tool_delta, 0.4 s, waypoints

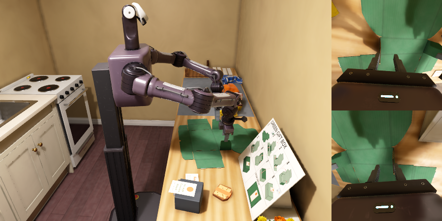R 314 778 1174, 1 97 26, 1 26 -96, 40. L 311 778 1401, 1 97 -26, 2 -26 -97, 40. Base. Camera 870, -2 45 89, 100 4 0

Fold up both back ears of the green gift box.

R501457547531498500501 L502544548469499501501 B500500500
